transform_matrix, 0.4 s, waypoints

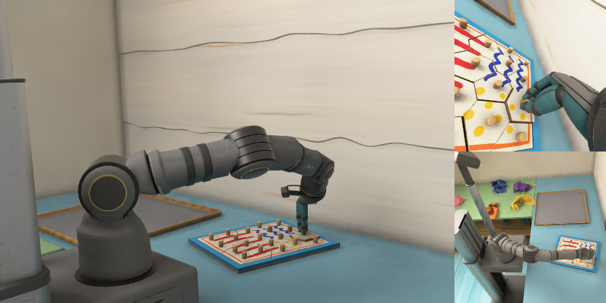R 638 22 797, -2 3 -100, 67 74 1, 5, tips 13 30 105, 18 47 106, 4 48 105. Base. Camera -425 -822 1228, 68 72 -16, 72 -69 -3
matrix: -0.741 0.671 -0.021 0.638 0.671 0.741 0.027 0.022 0.034 0.006 -0.999 0.797; gripper: 0.005; thumb: 0.013 0.030 0.105; index: 0.018 0.047 0.106; middle: 0.004 0.048 0.105
base: 0.000 0.000 0.000

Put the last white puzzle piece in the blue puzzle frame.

matrix: -0.741 0.671 -0.021 0.638 0.670 0.742 0.027 0.021 0.034 0.006 -0.999 0.792; gripper: 0.000; thumb: 0.012 0.035 0.103; index: 0.018 0.046 0.105; middle: 0.004 0.044 0.103
